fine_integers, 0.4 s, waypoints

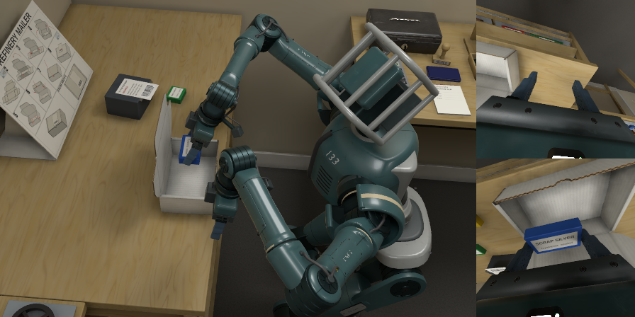R 488 -35 969, 40 -1 -92, 1 100 -1, 90. L 394 237 1007, 20 -1 -98, 0 100 -1, 70. Base. Camera 340 1041 2050, 1 -70 -72, -100 -5 3
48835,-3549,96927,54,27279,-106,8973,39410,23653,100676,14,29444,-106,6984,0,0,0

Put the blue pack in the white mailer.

49281,-3569,93577,74,27272,-108,8183,39414,23605,100692,16,29441,-100,6984,2,11,0
